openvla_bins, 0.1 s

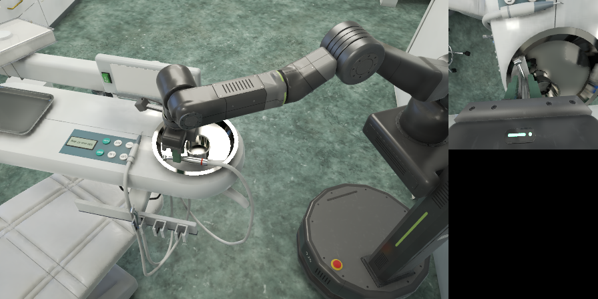R -117 11 890, -9 62 78, 20 -75 62, 20. Camera 1663, 2 -64 -77

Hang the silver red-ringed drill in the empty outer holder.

128 130 130 128 128 128 47
